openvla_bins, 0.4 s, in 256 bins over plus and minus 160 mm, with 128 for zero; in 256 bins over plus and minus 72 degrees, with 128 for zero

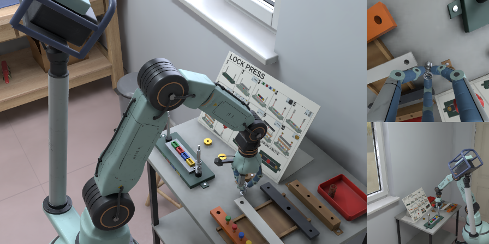R 197 202 1508, 1 76 65, 39 -60 70, 15, tips 0 -15 146, 13 7 146, -14 8 146. Base. Camera 1990, 0 -76 -65

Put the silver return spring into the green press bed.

115 94 114 128 132 132 1 128 128 128 128 128 128 128 128 128 128 128 128
